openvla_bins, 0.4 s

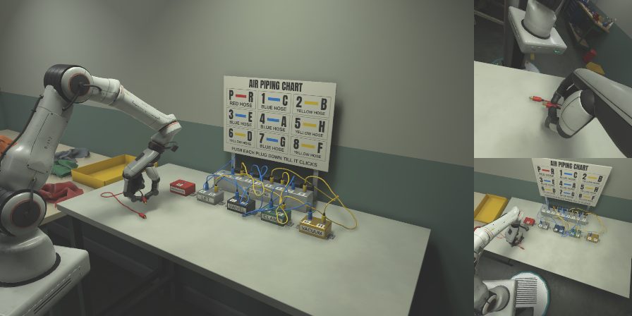R -349 160 1308, 7 96 28, -89 19 -41, 0, tips 24 52 154, 26 79 156, 9 64 89, -15 61 79, -32 60 72. Base. Camera 596, 1 -95 -30

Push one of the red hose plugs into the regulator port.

159 96 174 202 149 169 0 129 131 127 128 125 127 128 128 128 128 128 128 128 128 128 128 128 128
